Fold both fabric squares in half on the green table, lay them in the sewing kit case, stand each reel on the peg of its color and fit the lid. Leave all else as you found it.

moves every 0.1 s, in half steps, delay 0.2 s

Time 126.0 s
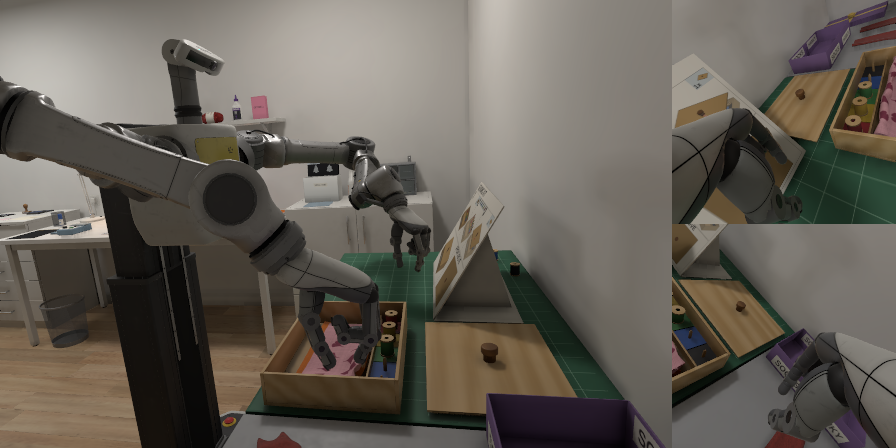C513 R499568361500600500599500516010t516532634i517569635m507547580r489543571e393483359 L540584497491598485435505576027t514479634i516419635m507453580r489456572e512518612

L534500607497482506500e453476571
L534500607497482504500e454476562
L534500607495482505500
L534498605495482505500
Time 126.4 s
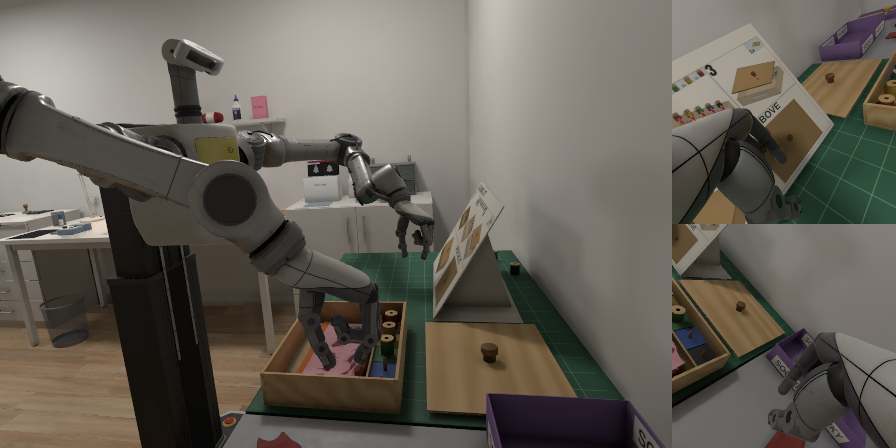C513 R499569361500600500599500516010t516532634i517569635m507547580r489543571e393483359 L548584519489597480424505565027t514479634i516419635m507453580r489456572e502513628

L534498607495480505500
L534500609495480507500
L534500607495482507500
L535500604497482504500e469464524
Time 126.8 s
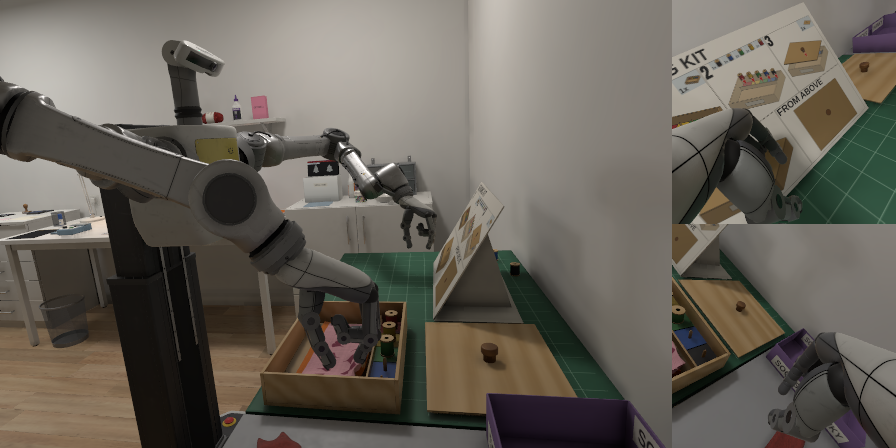C513 R499568361500600500599500516010t516532634i517569635m507547580r489543571e393483359 L555584542489596474416505554027t514479634i516419635m507453580r489456572e491507639

L534500605497480504500
L535500604495480505500
L541502600495476507500
L552500590495472507500
